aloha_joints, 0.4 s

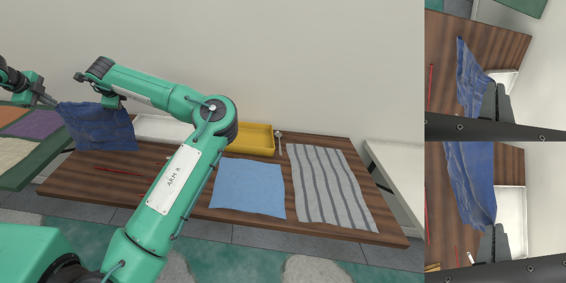R joints 121 27 -98 96 -89 69 -26, 658 -34 281, 54 22 -81, 82 7 57, 2. L joints 122 48 -97 105 -90 75 -29, 637 206 284, 56 -13 -81, 83 6 56, 2. Torso joints 472. Base. Camera -41 -431 698, 78 4 -62, 8 -100 4
[2.130, 0.834, -1.694, 1.841, -1.574, 1.314, -0.511, 0.01, 2.118, 0.472, -1.716, 1.671, -1.547, 1.207, -0.453, 0.02, 0.472, 0.000, 0.000, 0.000]

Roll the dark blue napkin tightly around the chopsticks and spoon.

[2.105, 0.831, -1.659, 1.731, -1.578, 1.245, -0.708, 0.00, 2.160, 0.421, -1.731, 1.641, -1.628, 1.224, -0.333, 0.04, 0.472, 0.000, 0.000, 0.000]
